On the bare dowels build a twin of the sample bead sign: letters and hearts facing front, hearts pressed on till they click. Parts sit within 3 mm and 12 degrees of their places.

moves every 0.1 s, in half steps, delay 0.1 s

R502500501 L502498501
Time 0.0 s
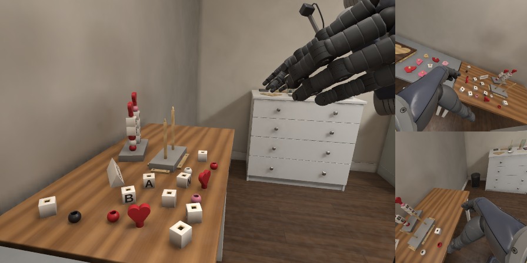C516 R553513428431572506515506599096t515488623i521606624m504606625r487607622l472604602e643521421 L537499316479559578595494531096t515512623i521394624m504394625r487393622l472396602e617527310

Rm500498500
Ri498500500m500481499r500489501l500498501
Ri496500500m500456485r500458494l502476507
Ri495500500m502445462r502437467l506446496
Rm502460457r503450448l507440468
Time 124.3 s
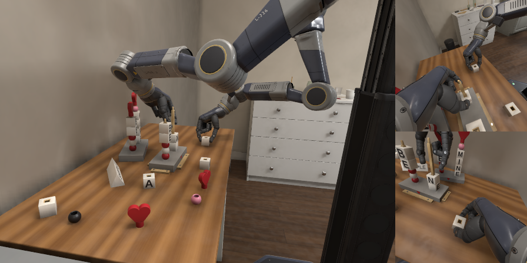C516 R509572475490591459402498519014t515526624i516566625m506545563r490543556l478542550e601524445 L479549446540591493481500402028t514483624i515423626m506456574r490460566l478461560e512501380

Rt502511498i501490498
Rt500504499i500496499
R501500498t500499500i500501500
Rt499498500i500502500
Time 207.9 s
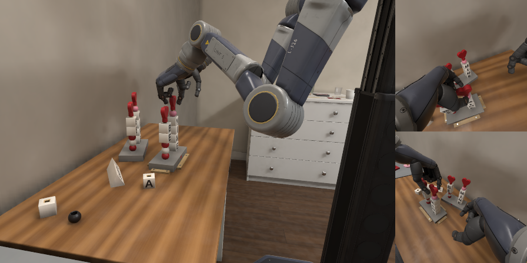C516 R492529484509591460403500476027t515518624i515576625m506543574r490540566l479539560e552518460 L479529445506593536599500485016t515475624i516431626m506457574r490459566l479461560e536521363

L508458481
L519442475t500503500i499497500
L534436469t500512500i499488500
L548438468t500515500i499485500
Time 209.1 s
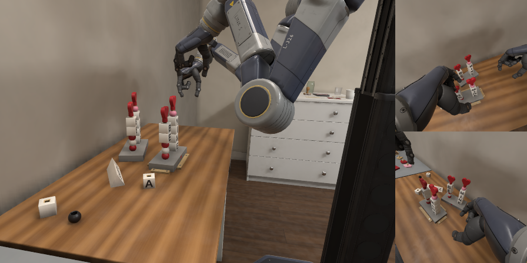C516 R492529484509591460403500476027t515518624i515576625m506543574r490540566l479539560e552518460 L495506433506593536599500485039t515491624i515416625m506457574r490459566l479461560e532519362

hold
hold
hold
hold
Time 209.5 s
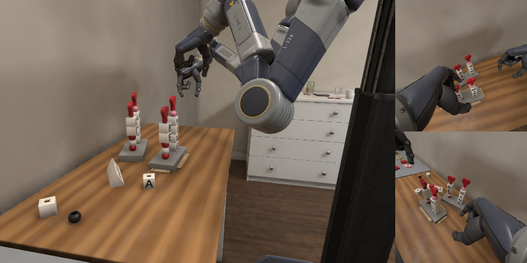C516 R492529484509591460403500476027t515518624i515576625m506543574r490540566l479539560e552518460 L495506433506593536599500485039t515491624i515416625m506457574r490459566l479461560e532519362

hold
hold
hold
hold
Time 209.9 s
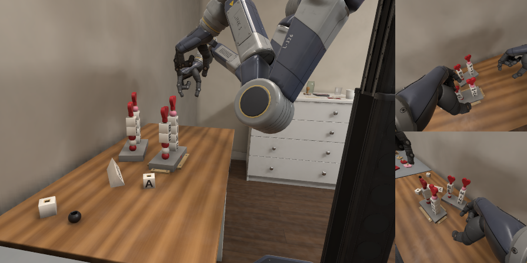C516 R492529484509591460403500476027t515518624i515576625m506543574r490540566l479539560e552518460 L495506433506593536599500485039t515491624i515416625m506457574r490459566l479461560e532519362

done
